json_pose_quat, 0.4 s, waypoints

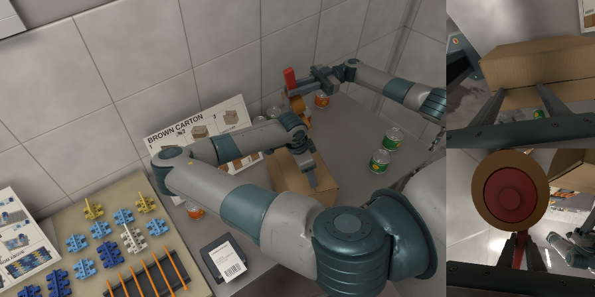R 742 5 331, -5 100 1, -100 -5 -1, 22. L 473 53 194, -2 -30 -96, 100 -7 0, 80. Base. Camera -62 427 1077, 64 -12 -76, -30 -95 -10
{"right": {"position": [0.742, 0.005, 0.331], "rotation": [0.492, -0.511, 0.483, 0.513], "gripper": 0.022}, "left": {"position": [0.473, 0.053, 0.194], "rotation": [0.102, 0.725, 0.672, -0.110], "gripper": 0.080}, "base": [0.000, 0.000, 0.000]}

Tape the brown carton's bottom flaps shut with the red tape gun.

{"right": {"position": [0.749, 0.045, 0.349], "rotation": [0.581, -0.414, 0.451, 0.537], "gripper": 0.000}, "left": {"position": [0.473, 0.054, 0.191], "rotation": [0.102, 0.725, 0.673, -0.109]}}
